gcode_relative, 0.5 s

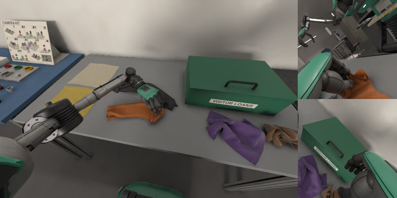R 427 -374 283, 0 0 -100, 98 21 0, 47, tips 15 16 124, 21 78 125, 4 78 125, -13 78 122, -27 80 109. L 448 59 44, -35 -48 -81, 48 65 -59, 1, tips 14 -36 125, 20 -53 126, 3 -52 126, -13 -47 121, -28 -49 110. Base. Head 12 40. Camera 144 17 478, 65 15 -74, 20 -98 -3

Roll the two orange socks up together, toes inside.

T1 G91 G1 X0.0 Y0.0 Z0.0 A0.0 B0.0 C0.0 S46.8
T2 G91 G1 X5.3 Y8.0 Z-4.1 A-6.1 B4.7 C-0.2 S0.0
